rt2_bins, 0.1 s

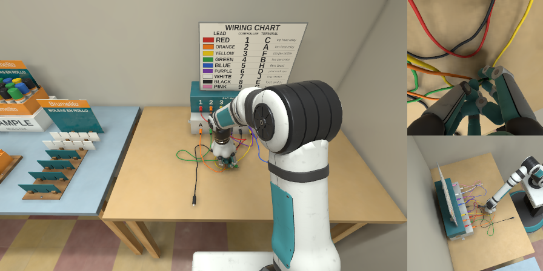R 545 88 861, -2 -16 -99, -98 -21 5, 23, tips 0 25 105, 21 -7 147, 13 18 146, 4 -11 124, 23 9 79. Base. Head 0 45. Camera 24 188 1557, 71 0 -71, 0 -100 0

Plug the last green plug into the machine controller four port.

0 128 127 128 132 127 122 206 128 128 128 128 128 128 128 128 128 128 128 128 128 128 128 128 128 128 128 128
